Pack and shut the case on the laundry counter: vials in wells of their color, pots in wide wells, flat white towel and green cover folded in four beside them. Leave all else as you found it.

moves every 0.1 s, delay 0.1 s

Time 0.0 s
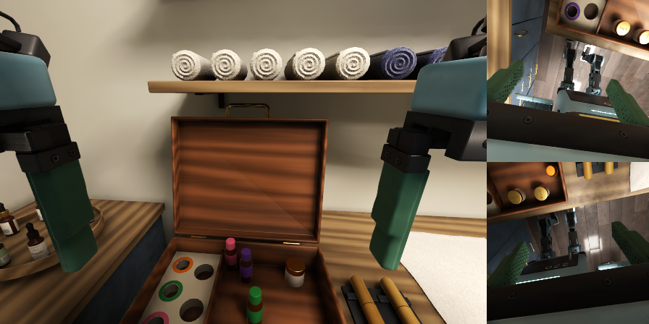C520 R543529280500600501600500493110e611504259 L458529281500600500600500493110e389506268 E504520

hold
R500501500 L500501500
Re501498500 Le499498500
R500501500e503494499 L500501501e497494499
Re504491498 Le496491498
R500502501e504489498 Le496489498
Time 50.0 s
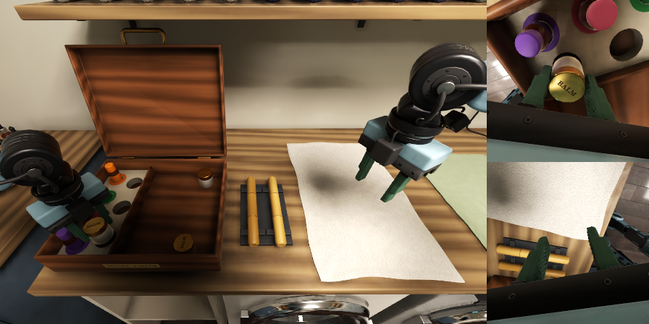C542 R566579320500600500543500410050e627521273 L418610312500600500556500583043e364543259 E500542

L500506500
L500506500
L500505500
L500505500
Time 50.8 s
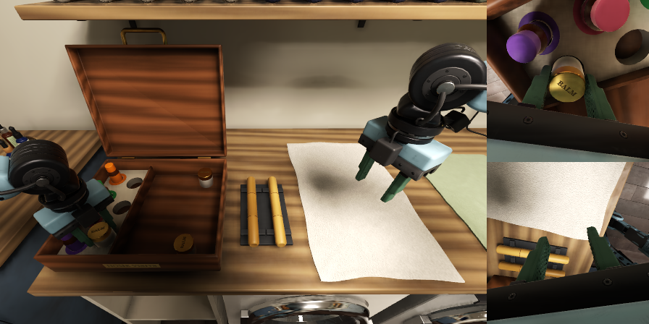C542 R566579320500600500543500410050e627521273 L418615312500600500556500583043e365544260 E500542

L501505500
L501506500
L501505500
L501506499
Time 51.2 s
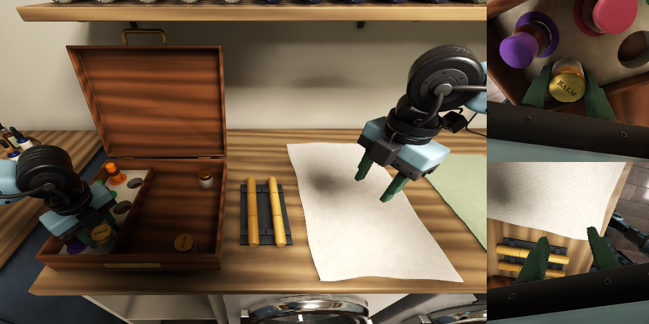C542 R566579321500600500543500410050e627521274 L418618312500600500556500583043e365545261 E500542

L501506499
L500500500
hold
L501500500
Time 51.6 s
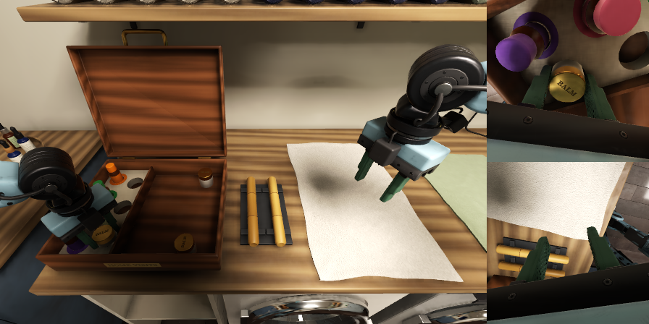C542 R566580321500600500543500410050e627521274 L418618312500600500556500583043e365545261 E500542

hold
hold
hold
L501500500500500500516
hold
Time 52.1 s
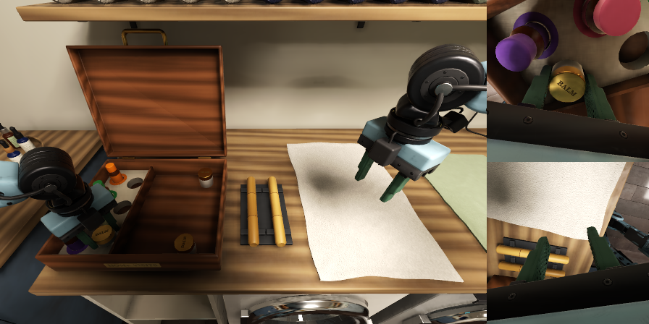C542 R566579321500600500543500410050e627521274 L418618312500600500556500583050e365545261 E500542

hold
hold
L500498499
L500485499
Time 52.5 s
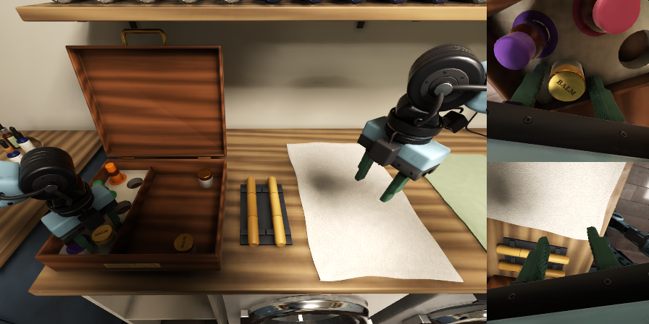C542 R566579321500600500543500410050e627521274 L418618312500600500556500583059e365545261 E500542

L500469500
L500461500
L502461499500500499500
L513469498500504499500
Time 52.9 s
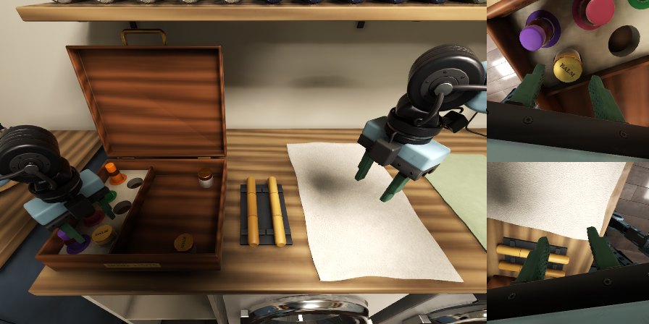C542 R566579321500600500543500410050e627521274 L419601312501600500557499582059e364541259 E500542

L527479497500508500500
L539491497500512501500e515490526
L546500496500514500500e520490531
L548504495500514500500e525492534
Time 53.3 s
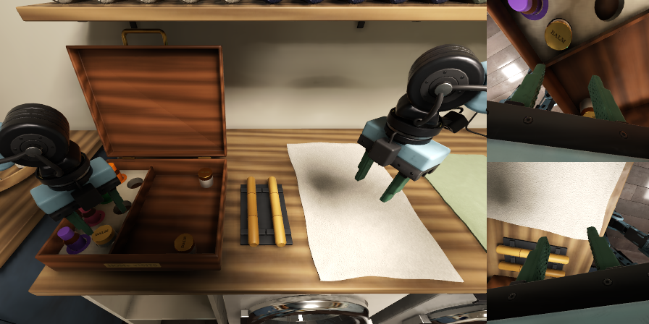C542 R566579321500600500543500410050e627521274 L433598311500600501569500572059e370537268 E500542

L548505495500514500500e528496535
L548505495500515500500e530497534
L549505495500515499500e533497533
L549505495500514499500e537498532
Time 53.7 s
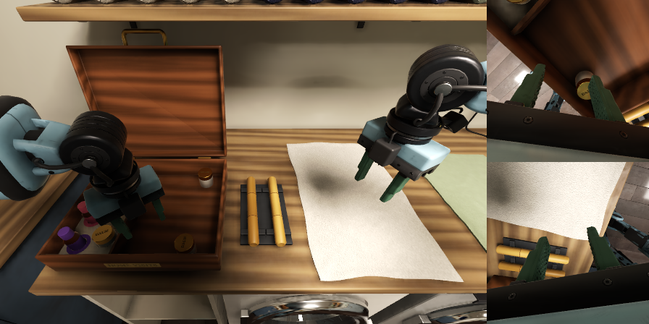C542 R566579321500600500543500410050e627521274 L455600309500600501583500556059e383535284 E500542

L546505495500513500500e536500529
L530502497500509499500e524499517
L511501499
hold
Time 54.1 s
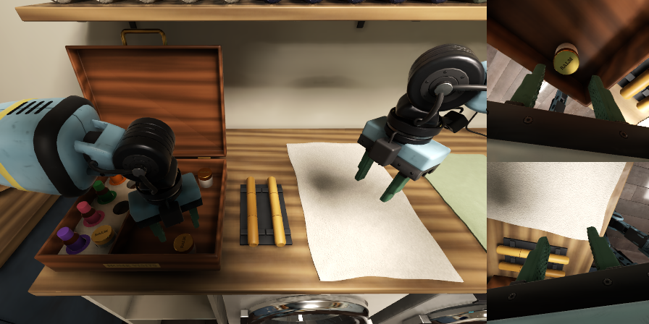C542 R566579321500600500543500410050e627521274 L468601308500600500590499544059e393535292 E500542

L499500500500500500500
hold
L500501500
L500512501
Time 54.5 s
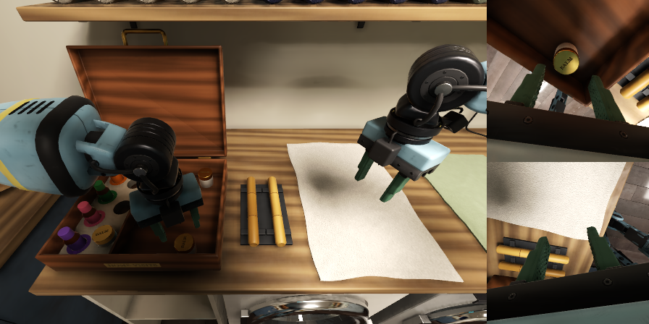C542 R566580321500600500543500410050e627521274 L468602308500600500590499544059e393535292 E500542

L500524501
L500527501500501500500
L500524501
L500518501
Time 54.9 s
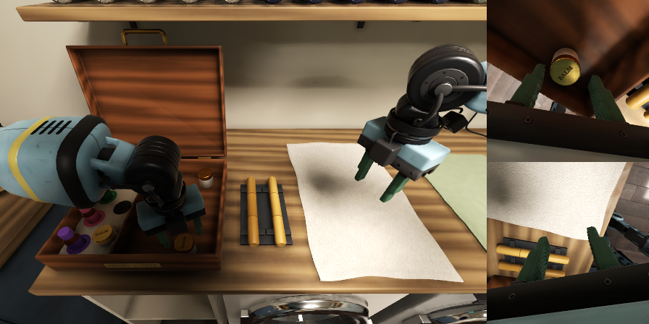C542 R566579321500600500543500410050e627521274 L468612308500600500590500543059e394541293 E500542

L500514500
L500512500
L500512500
L500508500
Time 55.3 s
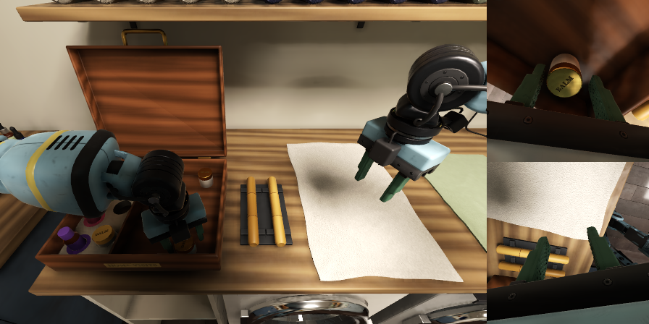C542 R566579321500600500543500410050e627521274 L468618308500600500590500543059e395544293 E500542

hold
hold
L500500500500500501460
L500500500500500501460
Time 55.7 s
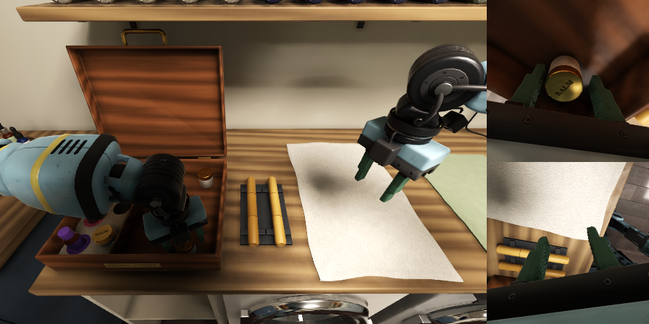C542 R566579321500600500543500410050e627521274 L468618308500600500590500543046e395545294 E500542

L500500500500500500460
L500500500500500500490
L500498500500500500490
L500485500500500500490
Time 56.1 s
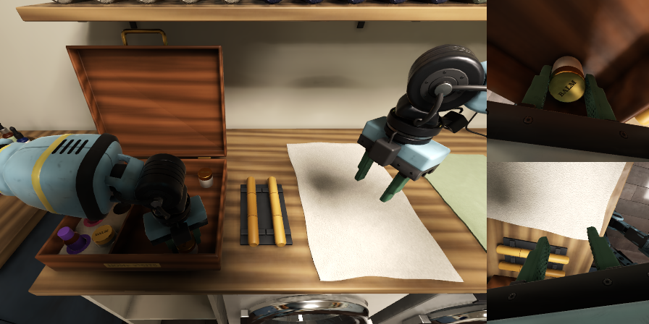C542 R566579321500600500543500410050e627521274 L468618308500600500590500543043e395544294 E500542

L499470500
L495464503500499500500e493478494
L488467506500497500500
L475478514500492500500
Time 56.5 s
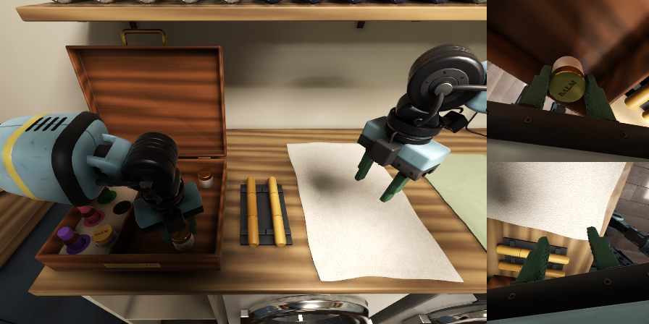C542 R566579321500600500543500410050e627521274 L465604309500600501589500545043e392537291 E500542

L462490522499488500500
L456498525499487500500
L455500526500487500500
L455500526501486500500e481500481
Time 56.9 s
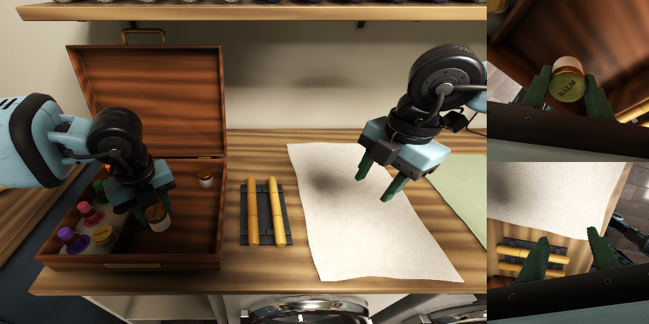C542 R566579321500600500543500410050e627521273 L448602319500600500579500561043e381538282 E500542

L456500526501486500500
L456499526500487500500
L456501525500487501500
L458503524500487501500
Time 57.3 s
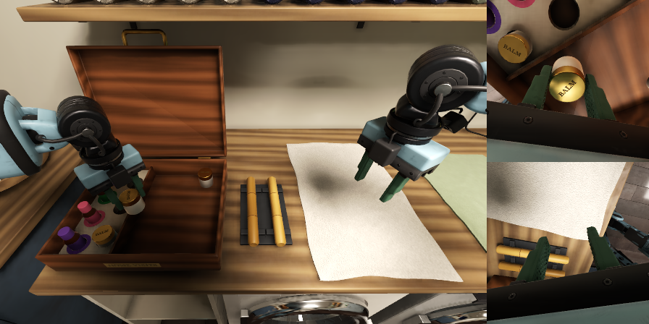C542 R566580321500600500543500410050e627521274 L428602330500600500565500576043e375539276 E500542

L463508522500488500500
L476515514501493500500
L490520506
L498515501
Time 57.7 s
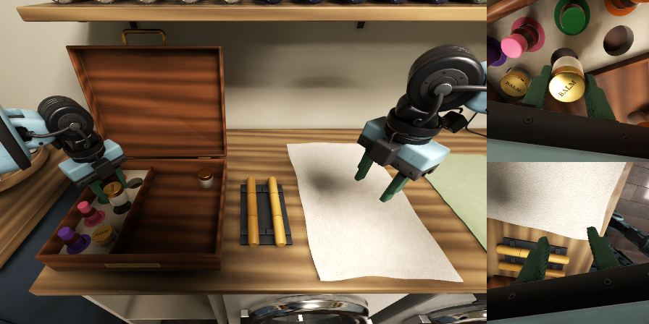C542 R566580321500600500543500410050e627521274 L417608337500600500556500583043e374542274 E500542

L501505500500500500500
hold
hold
hold
L500501498
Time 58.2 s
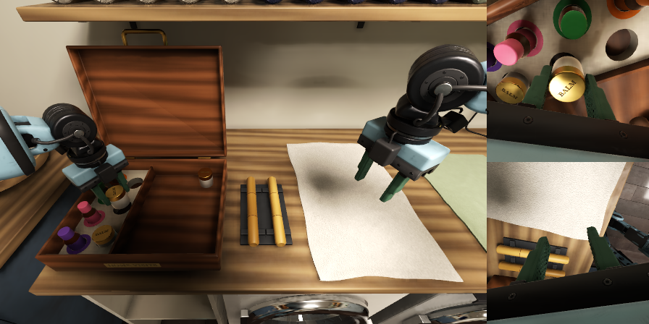C542 R566580321500600500543500410050e627521274 L417610337500600500556500583043e374543275 E500542

L501502496
L501503495
L500504497
L500505499
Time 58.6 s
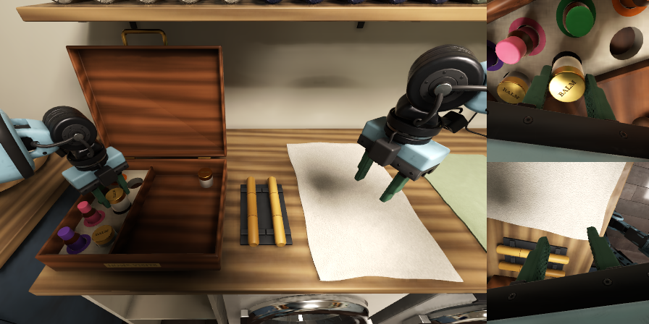C542 R566580321500600500543500410050e627521274 L417611335500600500556500583043e373543274 E500542

L500505500
L500505500
L500505500
L500506500e501498501
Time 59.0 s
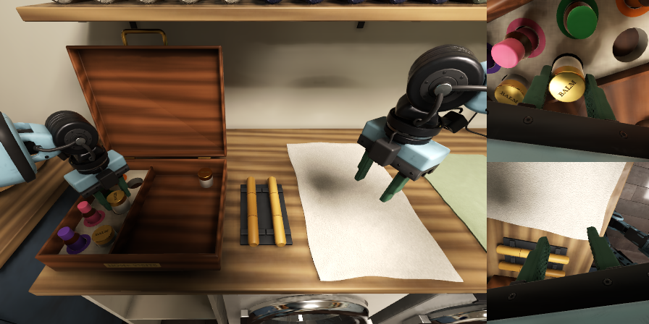C542 R566580321500600500543500410050e627521274 L417614335500600500556500583043e373544274 E500542

L501506500
L501505500
L501505500
L501505500
